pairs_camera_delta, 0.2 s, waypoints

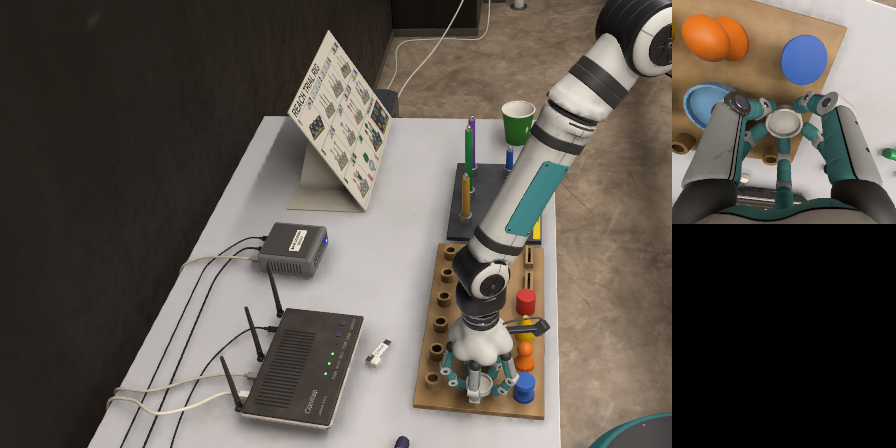R 245 269 1336, 10 79 60, -80 43 -42, 43, tips 0 -29 147, 29 -9 147, 18 24 147, -17 24 147, -28 -9 147. Base. Camera 1087, -10 -79 -61

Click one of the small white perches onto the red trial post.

position x=+0 y=+0 z=+0 grip=-18 thumb thumb_x=+0 thumb_y=+16 thumb_z=-8 index index_x=-20 index_y=+6 index_z=-10 middle middle_x=-13 middle_y=-18 middle_z=-11 ring ring_x=+13 ring_y=-19 ring_z=-12 little little_x=+21 little_y=+7 little_z=-11 | base forward=+0 left=+0 turn_left=+0.0
